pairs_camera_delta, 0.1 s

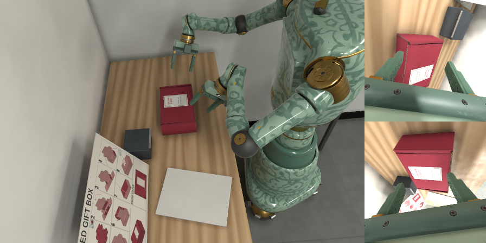R -2 -255 1388, -20 92 34, 96 11 26, 80. L 78 -65 1230, -58 54 61, -81 -33 -48, 80. Base. Camera 1099, -8 -62 -78

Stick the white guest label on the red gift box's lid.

done
